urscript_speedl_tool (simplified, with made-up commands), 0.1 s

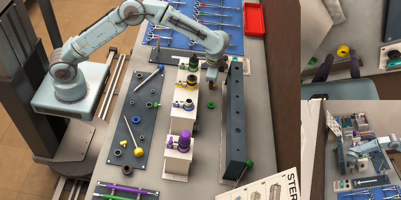R 264 896 848, 11 99 -3, 30 0 95, 45. Base. Camera 917, 0 77 63, 100 0 0

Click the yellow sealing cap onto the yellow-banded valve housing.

speedl(in_tool([-0.004, -0.001, 0.024, 0.00, 0.00, 0.00]), a=5)
rq_move(97)
set_base([0.000, 0.000, 0.00])
